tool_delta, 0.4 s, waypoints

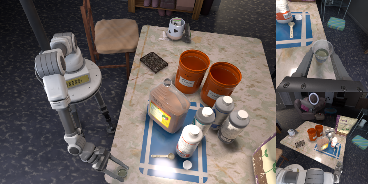R -45 973 278, 79 53 -31, -37 0 -93, 46. Camera 1021, 1 80 60, 100 -2 0

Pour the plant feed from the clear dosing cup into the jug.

R558443470511500493498
